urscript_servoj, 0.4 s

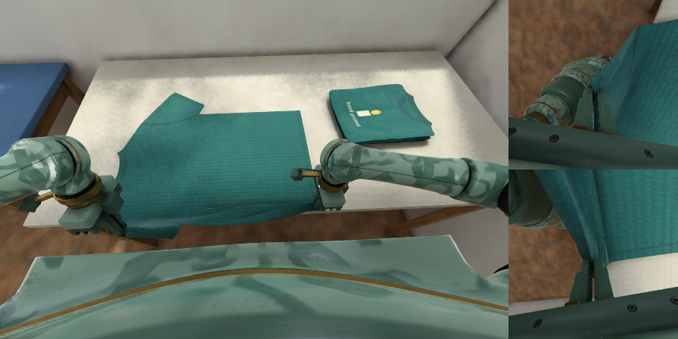R joints 45 49 -80 121 87 -103 12, 284 -199 859, -12 0 -99, 99 0 -12, 6. L joints 23 72 -45 136 114 -117 6, 220 305 952, -29 0 -96, 96 0 -29, 5. Torso joints 408. Base. Camera 107 -3 1425, 46 -2 -89, -5 -100 0
servoj([0.7877, 0.8612, -1.3886, 2.1114, 1.5252, -1.7893, 0.2180]) # right
rq_move(242) # right
servoj([0.4076, 1.2533, -0.7840, 2.3713, 1.9951, -2.0464, 0.1083]) # left
rq_move(243) # left
set_torso([0.408])
set_base([0.000, 0.000, 0.0000])

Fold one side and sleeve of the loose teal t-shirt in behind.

servoj([0.7620, 0.8777, -1.3998, 2.1577, 1.4580, -1.7796, 0.2416]) # right
rq_move(238) # right
servoj([0.3485, 1.2961, -0.7935, 2.4139, 1.9672, -1.9889, 0.0936]) # left
rq_move(239) # left
